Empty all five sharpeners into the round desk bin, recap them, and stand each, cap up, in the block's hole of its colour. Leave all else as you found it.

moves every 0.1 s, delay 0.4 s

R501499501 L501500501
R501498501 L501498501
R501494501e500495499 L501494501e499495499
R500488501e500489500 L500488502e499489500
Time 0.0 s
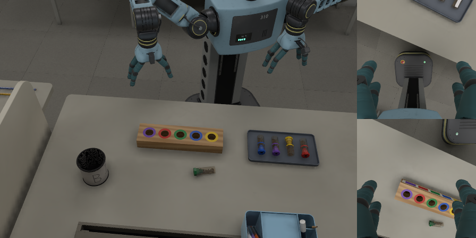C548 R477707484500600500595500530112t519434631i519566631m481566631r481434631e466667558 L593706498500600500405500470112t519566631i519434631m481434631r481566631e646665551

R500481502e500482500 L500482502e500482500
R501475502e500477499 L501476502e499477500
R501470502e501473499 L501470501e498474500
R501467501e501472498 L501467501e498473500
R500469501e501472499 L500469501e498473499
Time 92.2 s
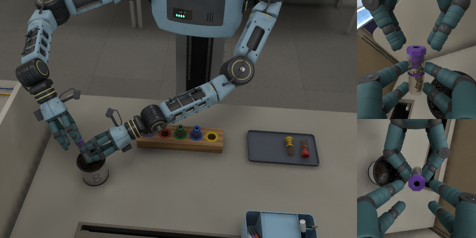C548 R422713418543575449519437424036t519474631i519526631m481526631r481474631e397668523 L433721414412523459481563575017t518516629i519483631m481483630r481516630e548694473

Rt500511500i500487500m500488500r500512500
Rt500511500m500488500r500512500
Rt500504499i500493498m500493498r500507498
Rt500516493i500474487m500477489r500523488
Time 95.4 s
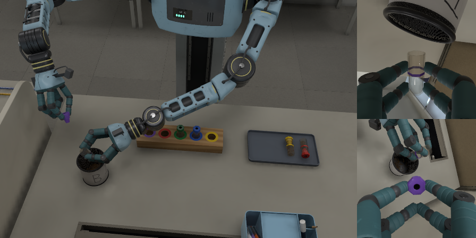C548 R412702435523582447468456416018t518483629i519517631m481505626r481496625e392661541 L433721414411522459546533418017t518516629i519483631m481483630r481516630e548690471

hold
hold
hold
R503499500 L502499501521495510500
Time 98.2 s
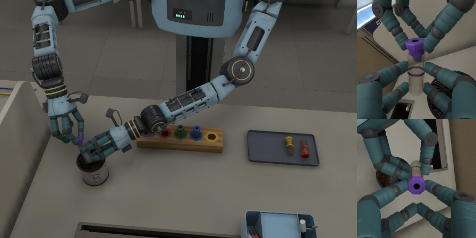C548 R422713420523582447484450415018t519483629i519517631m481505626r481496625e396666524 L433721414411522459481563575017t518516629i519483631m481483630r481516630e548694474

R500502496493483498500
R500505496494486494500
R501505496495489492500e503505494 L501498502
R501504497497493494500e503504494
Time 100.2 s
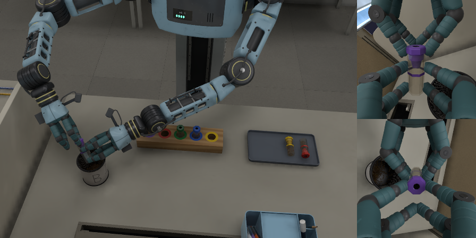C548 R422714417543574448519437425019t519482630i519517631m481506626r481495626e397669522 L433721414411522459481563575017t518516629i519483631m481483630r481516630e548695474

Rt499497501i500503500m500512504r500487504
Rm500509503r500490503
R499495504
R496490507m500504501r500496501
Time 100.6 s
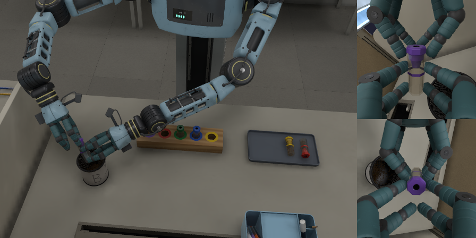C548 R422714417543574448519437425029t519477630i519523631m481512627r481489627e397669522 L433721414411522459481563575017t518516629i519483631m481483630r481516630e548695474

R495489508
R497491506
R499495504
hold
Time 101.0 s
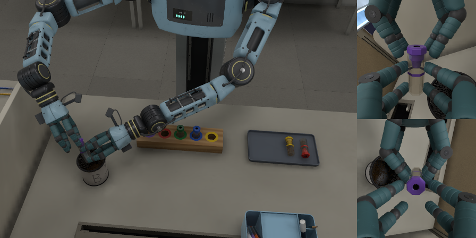C548 R422714417543574448519437425033t518475631i519525631m481522631r481477631e397668523 L433721414411522459481563575017t518516629i519483631m481483630r481516630e548695474

hold
Rt500502500i500498500m500497500r500502500
Rt500511500i500489500m500489500r500511500
Rt500507500i500493500m500493500r500507500
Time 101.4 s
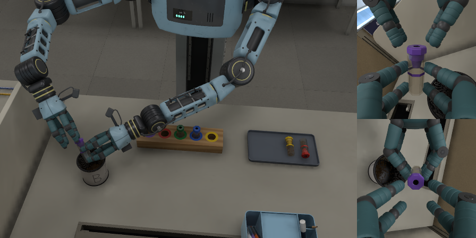C548 R421711419543574448519437425033t518475631i519525631m481524631r481476631e396668524 L433721414411522459481563575017t518516629i519483631m481483630r481516630e548695474

Rt500511497i500482494m500482494r500518494
Rt500504500i500495500m500496500r500504500
Rt500511496i500483493m500482493r500517493
Rt500497501i500504502m500504502r500496502
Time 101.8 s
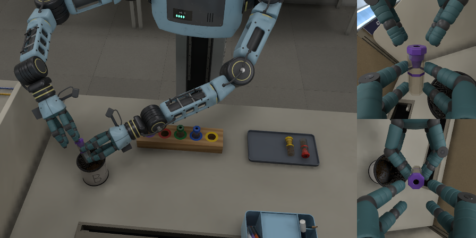C548 R421711419543574448519437425023t518481631i519520631m481519631r481481631e396667524 L433721414411522459481563575017t518516629i519483631m481483630r481516630e548695474

Rt500505498i500493497m500492497r500507497
Rt500496503i500507504m500507503r500494503
R504503498t500504499i500494498m500493497r500506498
R508510493t500497502i500506503m500506503r500495503 L501497503
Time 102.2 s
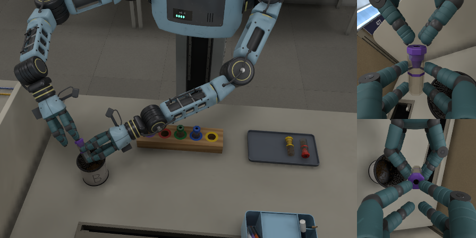C548 R421711419543574448519437425000t518490629i519507628m481507628r481493628e396667524 L433721414411522459481563575017t518516629i519483631m481483630r481516630e548695474

R509513491m500505502 L500495504
R509512492 L497492507
R508510494t500496503i500508503r500497501 L495490509
Ri500509504
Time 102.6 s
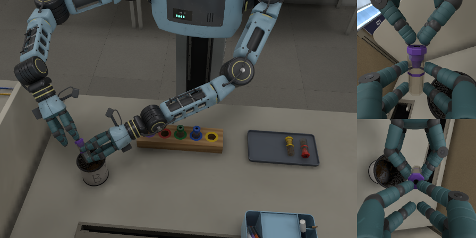C548 R421712419543574448519437425001t518490629i519507629m481507629r481492629e396668524 L433721414412522459481563575017t518516629i519483631m481483630r481516630e548695474

R505503498t500495503i500510504 L495490509
R501497502i500511504 L496493506
R500494504t500493504i500513505 L497495505
R499494504t500491504i500516505m500503500r500497500
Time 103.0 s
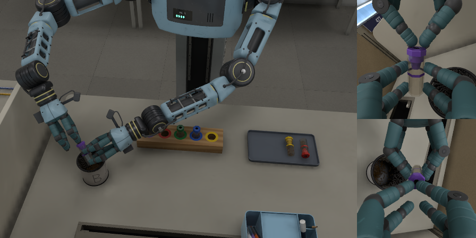C548 R422713417544574449519437424001t519490629i519507628m481513631r481488631e397669522 L434722413412524458481563575017t517516629i519483631m481483630r481516630e548696474

R500495504t500478502i500527502m500513500r500487500
Ri500513499
R500497502t500489498i500504498 L502498502
Rt500501499
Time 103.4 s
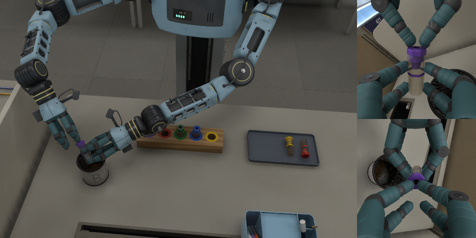C548 R421712418543574449519437425009t518488631i519513631m481513631r481487631e396668524 L433722413412523459481563575017t518516629i519483631m481483630r481516630e548695474

Rt500505499
hold
Ri500499500
hold
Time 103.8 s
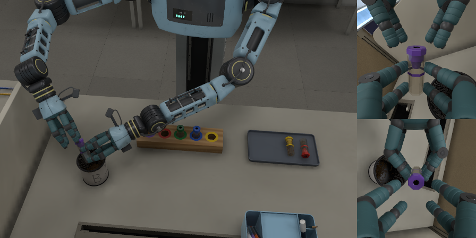C548 R421711419543574448519437425043t518469632i519529632m481525631r481475631e396668524 L433721414411522459481563575017t518516629i519483631m481483630r481516630e548695474

hold
hold
hold
hold
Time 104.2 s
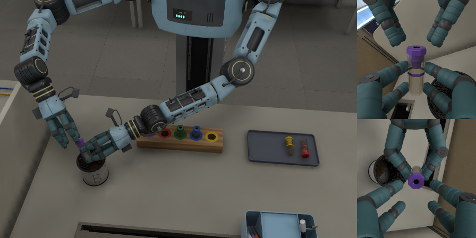C548 R421711419543574448519437425037t518473631i519527631m481526631r481474631e396668524 L433721414411522459481563575017t518516629i519483631m481483630r481516630e548695474

hold
hold
hold
R503502499
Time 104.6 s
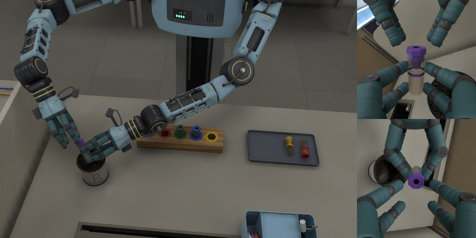C548 R421711419543574448519437425037t518474631i519526631m481526631r481474631e396668524 L433721414411522459481563575017t518516629i519483631m481483630r481516630e548695474

R506506497499499500500
R506507496
R506506496
hold
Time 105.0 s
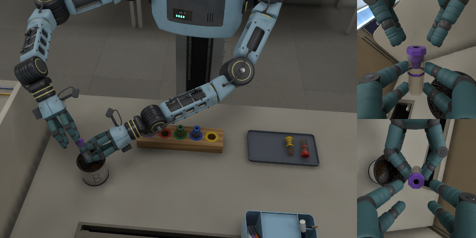C548 R421711419543574448519437425037t518474631i519526631m481526631r481474631e396668524 L433721414411522459481563575017t518516629i519483631m481483630r481516630e548695474

R503501499500500500500
hold
Rt500507500i500494500m500494500r500506500
R501499501t500513500i500488500m500488500r500512500
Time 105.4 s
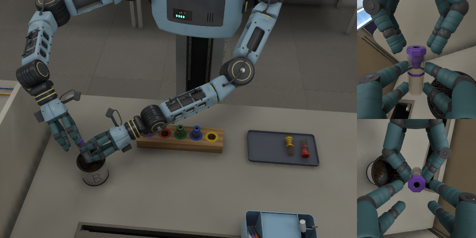C548 R422713417543574448519436425037t518474631i519526631m481526631r481474631e397669523 L433721414411522459481563575017t518516629i519483631m481483630r481516630e548695474

Ri500488500m500488500r500512500
Rt500509496i500486495m500486495r500514495
Rt500520489i500469483m500472484r500528484
Rt500531480i500456467m500461469r500539469
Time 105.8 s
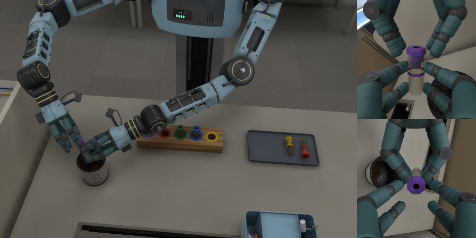C548 R422714417543574448519437425026t518479632i519522631m481521631r481479631e397669522 L433721414411522459481563575017t518516629i519483631m481483630r481516630e548695474

Rt500532480i500455465m500467472r500533472
R500498502t500532480i500454463m500468473r500532473
R500497503t500532480
hold
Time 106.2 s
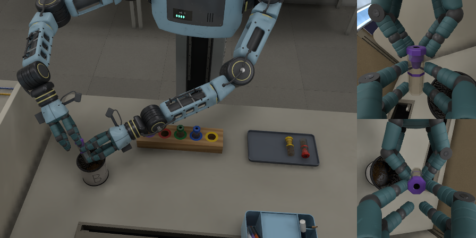C548 R422714417543574448519436425019t518483630i519518631m481505626r481495626e397669522 L433721414411522459481563575017t518516629i519483631m481483630r481516630e548695474

R500497502
hold
hold
hold
